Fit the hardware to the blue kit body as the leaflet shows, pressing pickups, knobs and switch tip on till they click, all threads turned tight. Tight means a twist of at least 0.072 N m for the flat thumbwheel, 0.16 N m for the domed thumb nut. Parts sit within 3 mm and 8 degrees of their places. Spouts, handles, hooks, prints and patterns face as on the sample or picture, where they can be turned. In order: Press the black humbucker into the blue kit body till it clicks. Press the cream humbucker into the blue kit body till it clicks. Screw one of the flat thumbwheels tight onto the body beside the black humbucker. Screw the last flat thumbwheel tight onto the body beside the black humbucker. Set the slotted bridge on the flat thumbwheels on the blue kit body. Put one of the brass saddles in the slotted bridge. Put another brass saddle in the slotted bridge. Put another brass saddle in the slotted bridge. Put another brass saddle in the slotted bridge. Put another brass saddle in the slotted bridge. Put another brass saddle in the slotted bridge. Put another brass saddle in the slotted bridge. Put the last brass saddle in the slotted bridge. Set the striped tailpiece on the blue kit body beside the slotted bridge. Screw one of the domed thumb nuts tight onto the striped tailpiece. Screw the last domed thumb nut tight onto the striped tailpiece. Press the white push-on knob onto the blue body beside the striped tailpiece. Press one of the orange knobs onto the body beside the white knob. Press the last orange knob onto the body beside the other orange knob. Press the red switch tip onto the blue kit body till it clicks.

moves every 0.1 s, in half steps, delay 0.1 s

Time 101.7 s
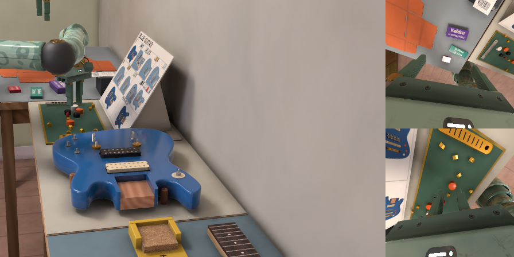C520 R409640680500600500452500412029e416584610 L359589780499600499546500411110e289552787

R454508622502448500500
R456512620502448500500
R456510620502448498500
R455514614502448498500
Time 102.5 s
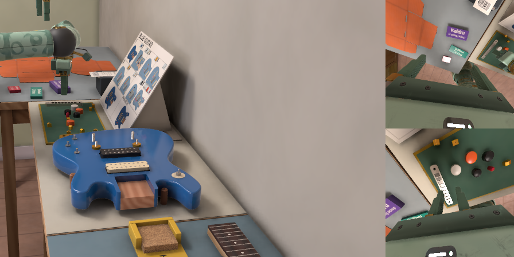C520 R391647724499600500520500402029e404586653 L359589780499600499546500411110e289552787

R497522508502492498500
R500512502
hold
hold
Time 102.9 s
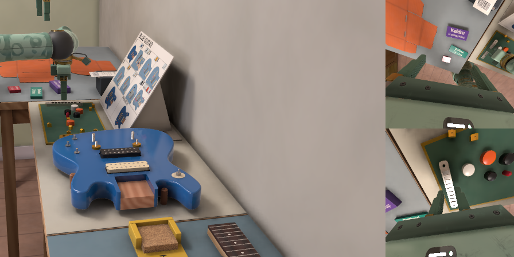C520 R390651726500600501525501403029e403587654 L359589780499600499546500411110e289552787

R500498498
hold
hold
hold
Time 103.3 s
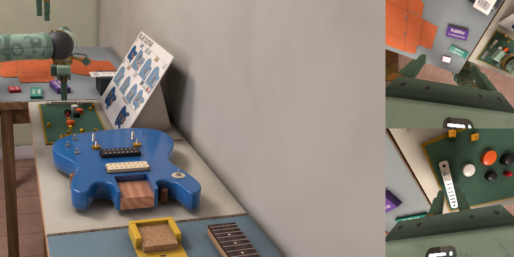C520 R390651726500600501525501403029e403587654 L359589780499600499546500411110e289552787

hold
R500508498500500502500
R500518498
R500524500
R498524500
R498520500
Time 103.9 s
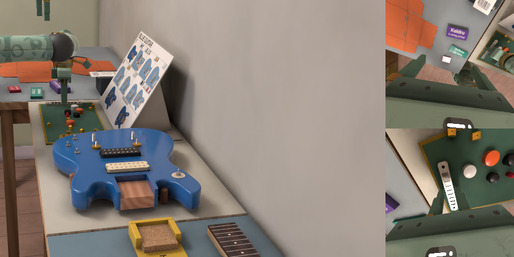C520 R390654726499600501525501403029e403589654 L359589780499600499546500411110e289552787

R498512500
R500504500
hold
R500500498500500500486
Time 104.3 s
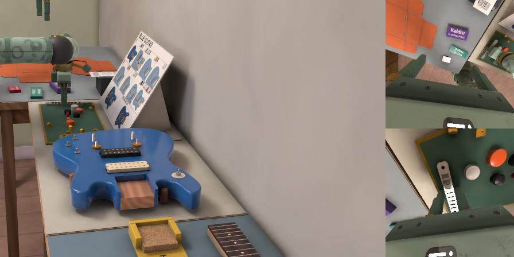C520 R390657726499600501525501403029e403591654 L359589780499600499546500411110e289552787

hold
hold
hold
R500500500500500500493
R500500500500500500504
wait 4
R498486500
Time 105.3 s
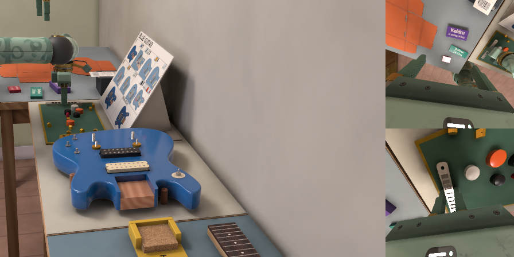C520 R390657726499600501525501403020e403591654 L359589780499600499546500411110e289552787

R500472496
R510458479
R521454454
R537458424
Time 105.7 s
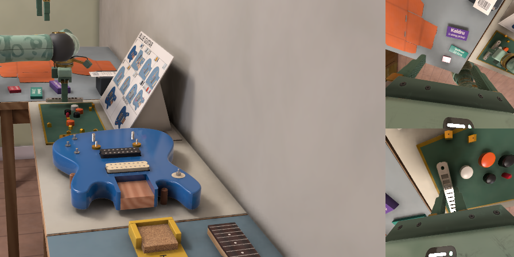C520 R392651723499600501525501403020e404588652 L359589780499600499546499411110e289552787

R550468399500498500500
R555476386
R555480384498498502500
R557482384
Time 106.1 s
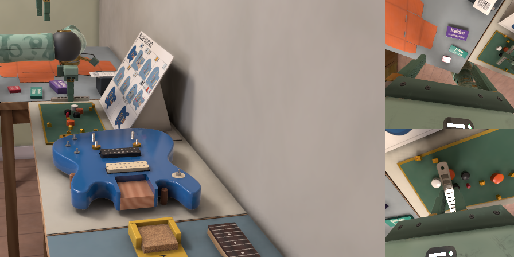C520 R404645700499600502526502404020e414582627 L359589780499600499546499411110e289552787

R557482384
R557482384498498500500
R555482384
R557482384500498500500
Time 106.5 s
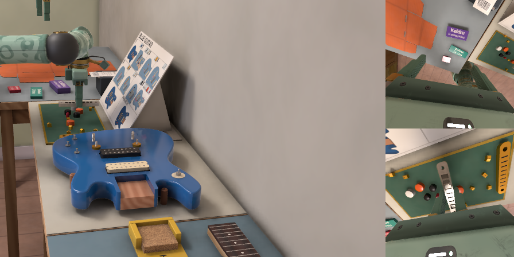C520 R414642680499600501527501404020e416580609 L359589780499600499546499411110e289552787

R557482384
R557482384
R557482384498498502500
R557482384
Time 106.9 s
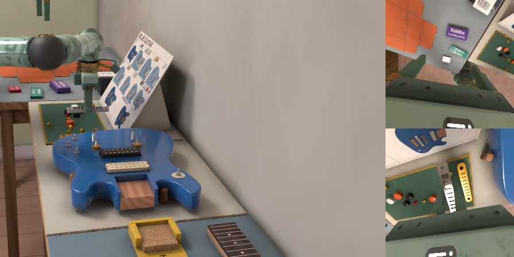C520 R427638656499600502528502404020e412578586 L359589780499600499546499411110e289552787

R557482384498498500500
R559482384
R559482384498498500500
R559482384
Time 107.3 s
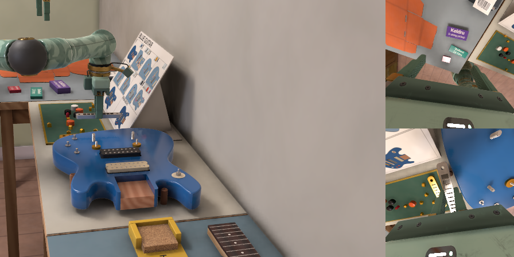C520 R439635632499600501529501404020e404578570 L359589780499600499546500411110e289552787

R557484384500498500500
R557488388
R552494395
R542508416498498498500
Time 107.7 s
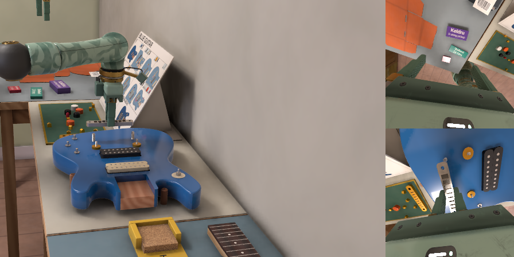C520 R452632607498600502531502405020e397579560 L359589780499600499546500411110e289552787

R529522439e493502491
R516524468
R505516489
R500510498
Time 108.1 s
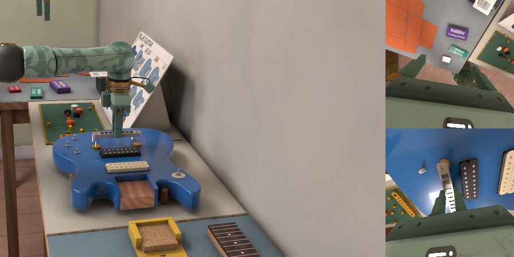C520 R456636599499600501531501405020e396580558 L359589780499600499546500411110e289552787

hold
hold
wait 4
R498500500
R498502500498500500500
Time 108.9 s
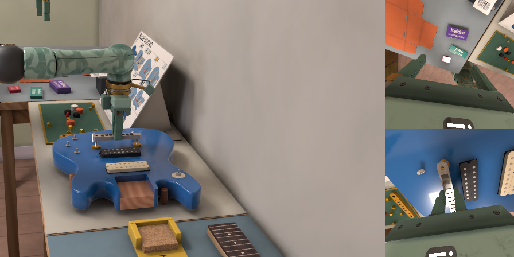C520 R457637599499600501531501405020e396580558 L359589780499600499546500411110e289552787

R498504500
R500504500
R500506500
R498508500
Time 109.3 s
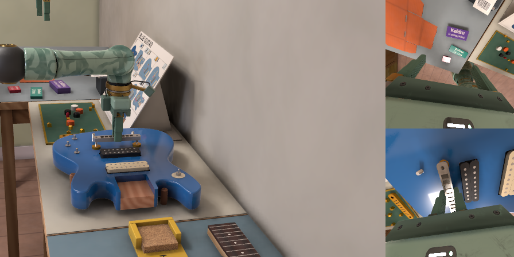C520 R457638599499600500531500405020e396580559 L359589780499600499546500411110e289552787

R498508500
R500508500
R500508500
R498510500
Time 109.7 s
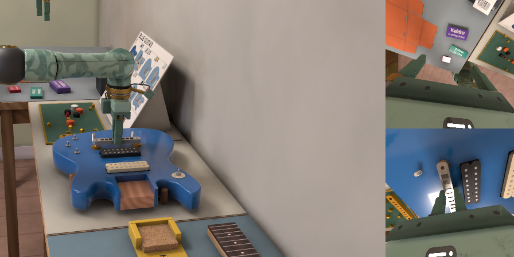C520 R457640599499600500531500405020e396581559 L359589780499600499546500411110e289552787

R498506500
R498502500
hold
hold
R498500500500500500510
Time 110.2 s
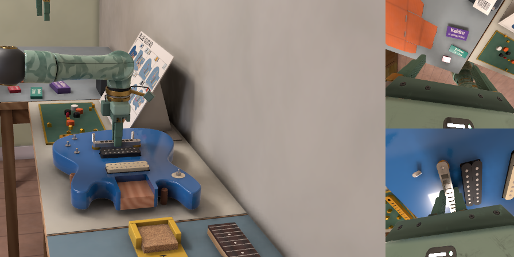C520 R456642599500600500531500405020e396581559 L359589780499600499546500411110e289552787

R498500500500500500508
hold
R500498500
hold
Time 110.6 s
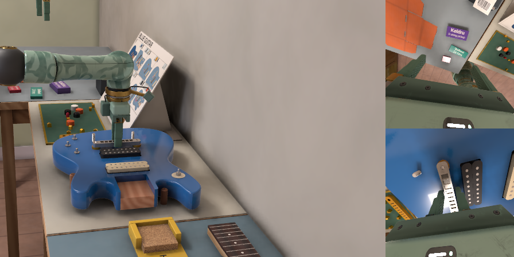C520 R456642599500600500531500405028e396581558 L359589780499600499546500411110e289552787

hold
hold
R498486500
R496474504500502500500
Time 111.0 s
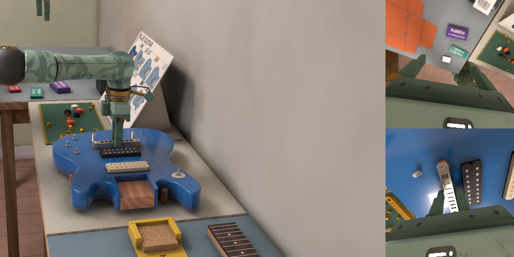C520 R456641599499600500531500405028e396581559 L359589780499600499546500411110e289552787

R485466522500506500500
R469470545500512500493
R449484575500516500500
R435500597500522500500
